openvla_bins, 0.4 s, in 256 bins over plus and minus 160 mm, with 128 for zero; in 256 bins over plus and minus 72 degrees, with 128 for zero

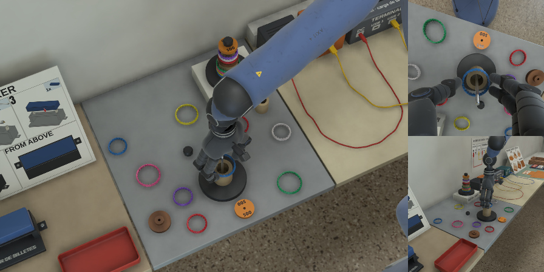R 50 69 1654, 3 48 87, -79 55 -28, 57, tips 0 -42 176, 15 38 178, -15 39 178. Base. Camera 1584, -3 -48 -88

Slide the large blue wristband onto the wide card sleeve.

127 130 130 125 126 129 72 128 128 128 128 128 128 128 128 128 128 128 128
